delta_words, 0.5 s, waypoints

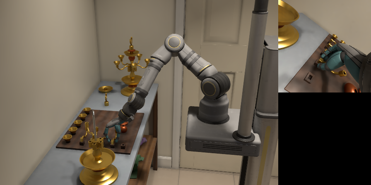R -141 810 1251, -4 97 -23, -98 0 18, 22, tips 12 22 105, 17 57 106, 3 57 105. Base. Camera 857, -1 42 91, 100 2 0

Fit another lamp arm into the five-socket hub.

R left 1 down 1 tipaway 0 close 22t500510500i500491500m500492500 B500500500
